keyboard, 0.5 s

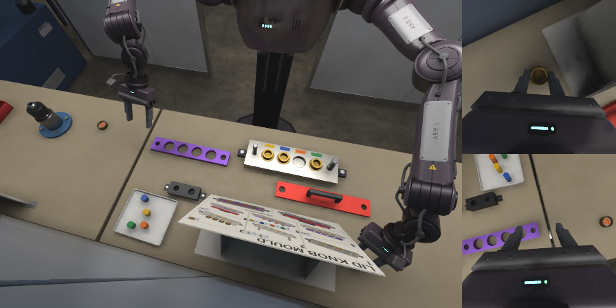R -339 623 466, -20 86 -46, -91 0 41, 69. L 336 735 36, -34 88 -33, -71 -1 71, 38. Base. Camera 767, -4 88 47, 100 4 0

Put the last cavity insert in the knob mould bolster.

L> d1 r10 w1 x10
